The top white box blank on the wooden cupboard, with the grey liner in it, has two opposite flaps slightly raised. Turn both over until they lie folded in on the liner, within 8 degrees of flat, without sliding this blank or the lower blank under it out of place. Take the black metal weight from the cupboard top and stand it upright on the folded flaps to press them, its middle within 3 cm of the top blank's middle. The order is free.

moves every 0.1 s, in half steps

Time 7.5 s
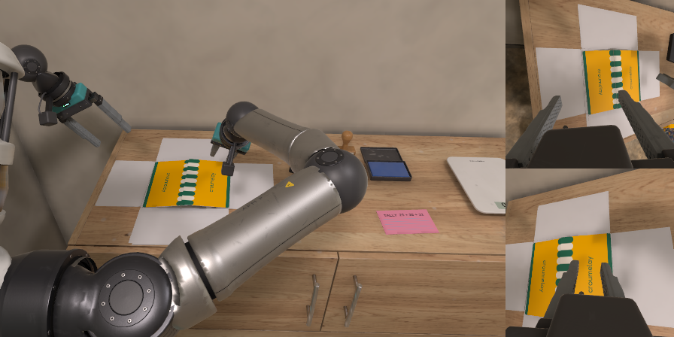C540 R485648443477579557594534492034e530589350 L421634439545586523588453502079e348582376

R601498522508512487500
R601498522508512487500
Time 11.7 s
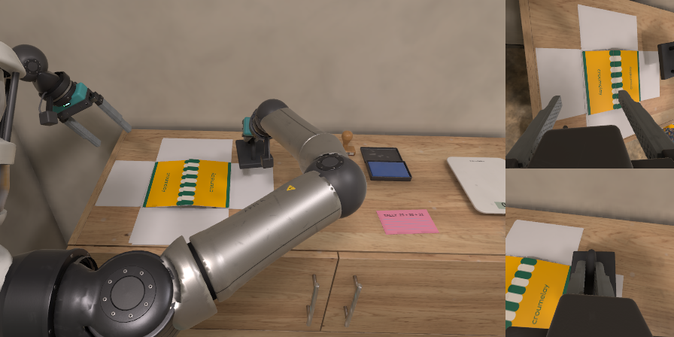C540 R498644456480570568598513516012e530591351 L421634439545586523588453502079e348582376

R389494462501470502500e495492506
R391494461502470499500e491490511
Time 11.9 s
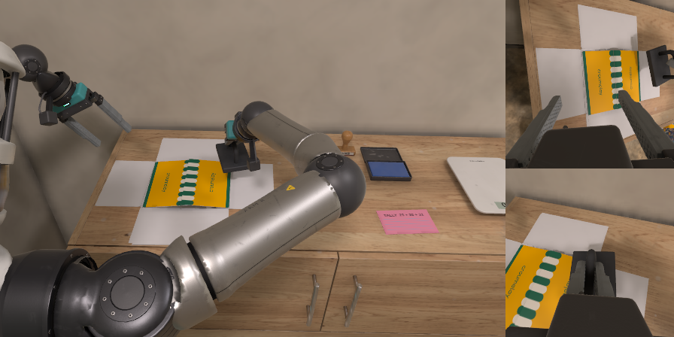C540 R486645452472570566595514526012e529591352 L421634439545586523588453502079e348582376

R394494462502470499500e488490514
R399506465500470500500e485496519
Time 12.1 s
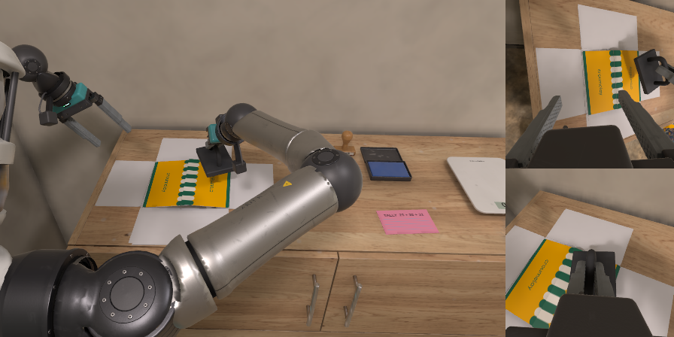C540 R474645448465570562592513537012e528590353 L421634439545586523588453502079e348582376

R411520470501472502500e486506521 L500498500
R443546478e488516521
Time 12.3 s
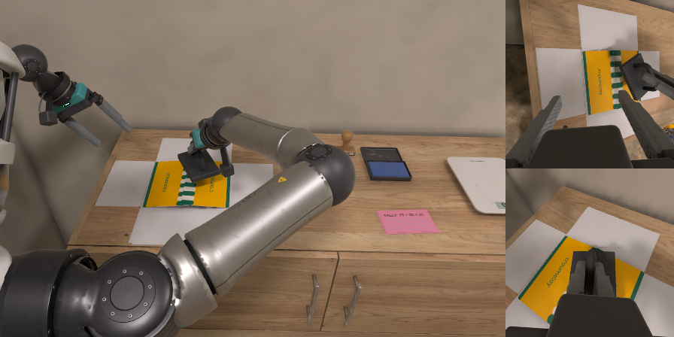C540 R464647445458570558587513547012e526590356 L421634439545586523588453502079e348582376

R475562489500494500500e489520518
R496554495
